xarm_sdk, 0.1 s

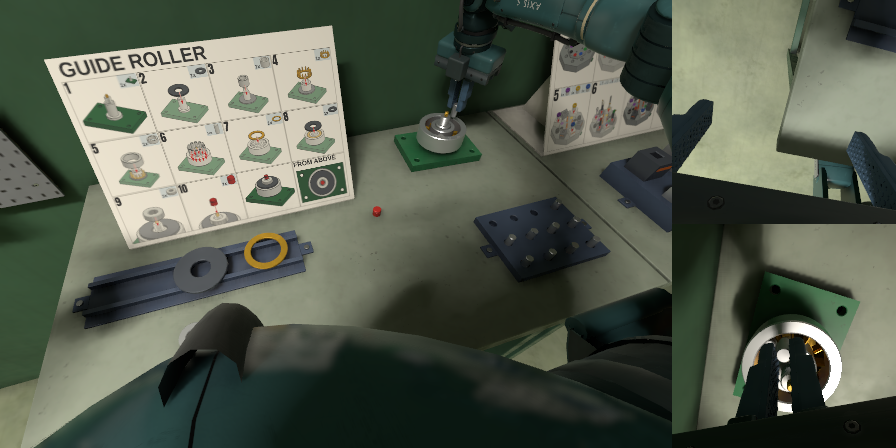R 607 -443 109, 7 -13 -99, -90 -44 0, 11. L 299 353 145, 0 0 -100, 0 -100 0, 110. Base. Head -17 52. Camera 101 -22 466, 59 -18 -78, -29 -96 0
right.set_servo_cartesian([606.9, -443.4, 109.4, -180.0, -8.5, -63.6])
right.set_gripper_position(83)
left.set_servo_cartesian([299.5, 352.6, 145.5, 179.9, 0.0, 0.0])
left.set_gripper_position(850)
base.move(0.0, 0.0, 0.0)
head.move(-17.1, 51.6)

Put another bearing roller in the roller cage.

right.set_servo_cartesian([607.3, -443.7, 105.5, -180.0, -8.6, -63.6])
right.set_gripper_position(61)
base.move(-0.1, 0.1, 0.0)
